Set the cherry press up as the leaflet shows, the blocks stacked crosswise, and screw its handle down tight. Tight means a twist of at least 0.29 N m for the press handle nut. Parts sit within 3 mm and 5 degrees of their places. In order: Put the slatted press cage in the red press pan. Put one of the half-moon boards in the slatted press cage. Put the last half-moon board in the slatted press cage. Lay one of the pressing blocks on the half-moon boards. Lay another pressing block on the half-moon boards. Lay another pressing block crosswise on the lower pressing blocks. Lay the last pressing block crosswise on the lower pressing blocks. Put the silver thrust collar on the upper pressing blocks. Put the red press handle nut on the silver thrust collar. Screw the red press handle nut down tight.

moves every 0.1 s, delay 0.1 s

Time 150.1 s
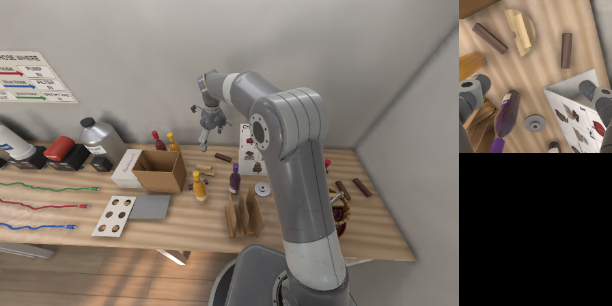C549 R475643393491599506558500581112t500431676i530624657m500567678r470625657e521544303

R485512497502519502500
R485513497502519502500
R485514497502518502500
R487515497503518501500
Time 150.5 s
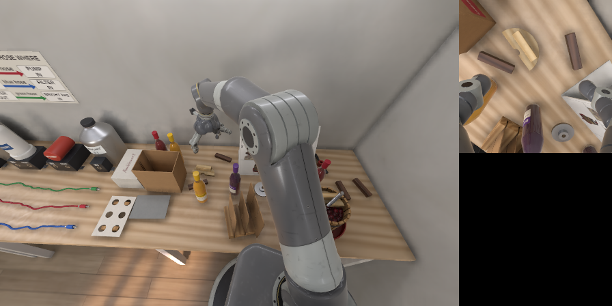C549 R470648392491599511577500564112t500431676i530624657m500567678r470625657e516545301

R488516498503518501500
R489517498503518502500
R491518498503519502500
R491518498502519501500
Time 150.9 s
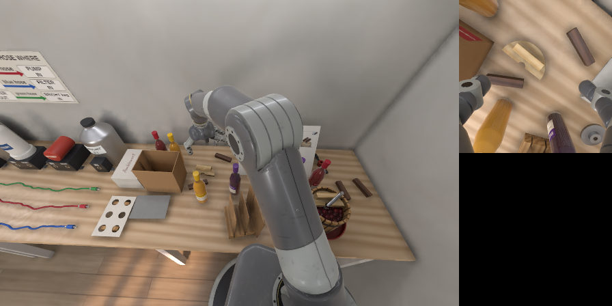C549 R465656391493598517592500539112t500431676i530624657m500567678r470625657e510546299

R492519498502518500500
R494519499503518500500
R495519498503518501500
R496519498503518501500
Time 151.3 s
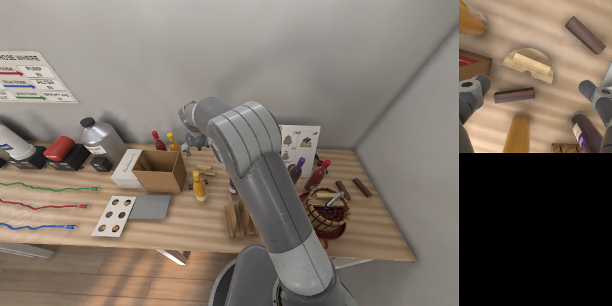C549 R462664391498598521599500512112t500431676i530624657m500567678r470625657e502549298

R497523499503518500500
R498528500503516499500
R499532499503513499500
R500533499502507500500
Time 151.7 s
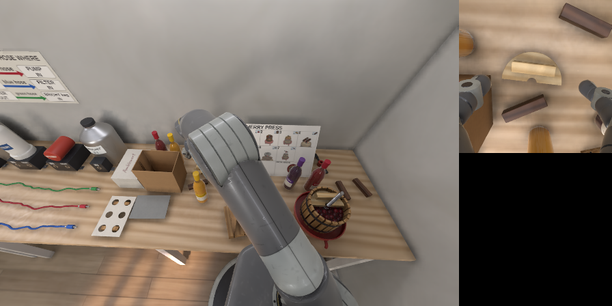C549 R461676391504597525599499487112t500431676i530624657m500567678r470625657e493556298

R501530500
R501523500500500500500
R500516500
R499508500
